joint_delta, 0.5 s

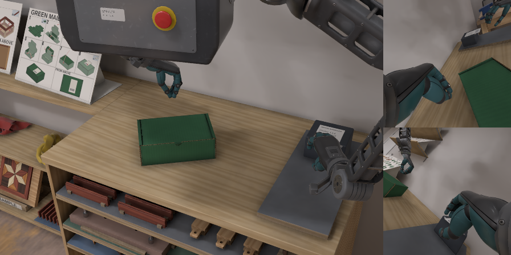R joints -42 64 -37 91 52 63 -12, 213 -368 111, 65 26 -71, 66 28 70, 38, tips 15 21 125, 21 73 125, 4 74 125, -12 74 122. L joints 85 39 -141 106 154 13 -70, 402 105 143, 0 -11 -99, -53 84 -9, 0, tips 15 -43 124, 21 -53 125, 4 -51 125, -13 -51 122. Torso joints 716. Base. Camera -904 -357 897, 81 24 -54, 28 -96 -2

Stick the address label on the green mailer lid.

R556343531413529578477499t500500500i500499500m500499500r500499500 L499500501500499500500500t501497499i500503499m500501500r500500500 B500500500
